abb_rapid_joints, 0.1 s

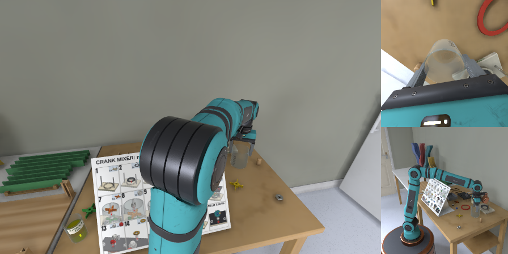R joints 24 8 98 0 74 -12, 677 -274 884, 0 0 -100, 21 98 0, 84. Base. Camera -37 -81 1393, 88 7 -47, 7 -100 -1
MoveAbsJ [24.0,8.5,97.8,0.1,73.7,-12.1], vmax, fine, tool0;
g_MoveTo 83.6;
Set_base [0.0,0.0,0.0];

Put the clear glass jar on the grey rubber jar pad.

MoveAbsJ [24.1,7.9,94.7,0.1,77.5,-12.1], vmax, fine, tool0;
g_MoveTo 73.6;
